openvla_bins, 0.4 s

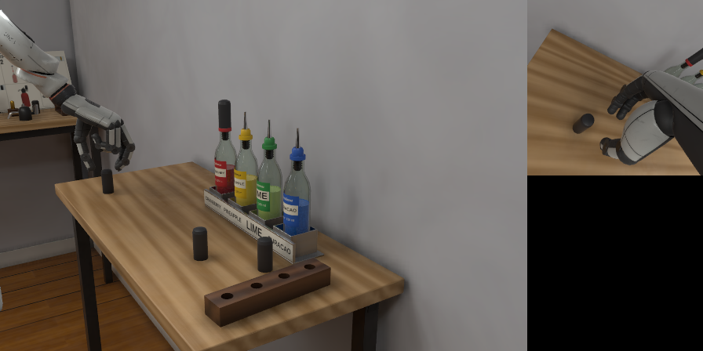R -421 -33 1471, 1 96 29, 98 -7 19, 49, tips 21 31 176, 34 101 178, 9 102 178, -14 57 93, -30 56 85. Base. Camera 507, -1 -95 -30

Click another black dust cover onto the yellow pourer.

119 115 154 128 128 128 91 129 128 128 128 128 128 128 128 128 128 128 128 128 128 128 128 128 128
